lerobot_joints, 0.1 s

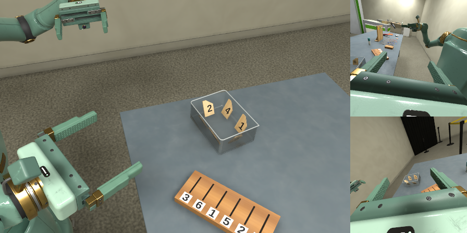R joints 21 57 21 141 -126 58 10, 487 -264 338, 84 53 -7, 51 -84 -18, 110. L joints 33 54 -1 119 -67 79 -75, 427 193 287, 4 -100 -7, -100 -4 -3, 110. Torso joints 233. Camera 526 -594 716, 13 69 -71, 98 -19 0
{"right_j1.pos": 20.8, "right_j2.pos": 56.9, "right_j3.pos": 20.8, "right_j4.pos": 141.4, "right_j5.pos": -125.9, "right_j6.pos": 57.8, "right_j7.pos": 9.7, "right_grip.pos": 100, "left_j1.pos": 33.3, "left_j2.pos": 54.3, "left_j3.pos": -1.1, "left_j4.pos": 118.6, "left_j5.pos": -67.0, "left_j6.pos": 79.5, "left_j7.pos": -75.1, "left_grip.pos": 100, "t1.pos": 233.3}

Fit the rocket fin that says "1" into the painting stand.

{"right_j1.pos": 21.5, "right_j2.pos": 56.8, "right_j3.pos": 20.3, "right_j4.pos": 141.1, "right_j5.pos": -126.5, "right_j6.pos": 58.3, "right_j7.pos": 11.3, "right_grip.pos": 100, "left_j1.pos": 33.4, "left_j2.pos": 54.3, "left_j3.pos": -1.2, "left_j4.pos": 118.5, "left_j5.pos": -67.0, "left_j6.pos": 79.5, "left_j7.pos": -75.2, "left_grip.pos": 100, "t1.pos": 233.3}
